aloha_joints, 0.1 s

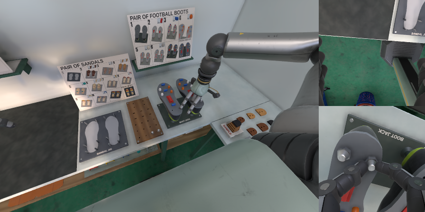R joints 117 67 -123 118 -78 5 24, 441 -366 150, 1 0 -100, -41 91 0, 8, tips 0 -14 145, 23 103 128, 0 12 144, -23 104 128. L joints -15 133 16 109 -71 37 -142, 453 424 333, 0 0 -100, 0 -100 0, 126, tips 0 76 145, 23 -74 147, 0 -74 147, -23 -74 147. Torso joints 760. Base. Head -21 53. Camera 123 -26 660, 56 -22 -80, -36 -93 0
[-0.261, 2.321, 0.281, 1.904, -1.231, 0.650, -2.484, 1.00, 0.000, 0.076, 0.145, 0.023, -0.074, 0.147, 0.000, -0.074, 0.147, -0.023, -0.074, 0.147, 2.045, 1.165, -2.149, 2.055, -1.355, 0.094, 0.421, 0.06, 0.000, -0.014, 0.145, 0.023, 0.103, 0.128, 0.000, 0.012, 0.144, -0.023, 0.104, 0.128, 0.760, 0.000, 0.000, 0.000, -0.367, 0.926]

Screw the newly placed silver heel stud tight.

[-0.262, 2.320, 0.281, 1.904, -1.230, 0.649, -2.483, 1.00, 0.000, 0.076, 0.145, 0.023, -0.074, 0.147, 0.000, -0.074, 0.147, -0.023, -0.074, 0.147, 2.027, 1.171, -2.129, 2.056, -1.362, 0.085, 0.856, 0.00, 0.000, -0.007, 0.143, 0.023, 0.103, 0.129, 0.000, -0.003, 0.137, -0.023, 0.104, 0.128, 0.761, 0.000, 0.000, 0.000, -0.367, 0.926]
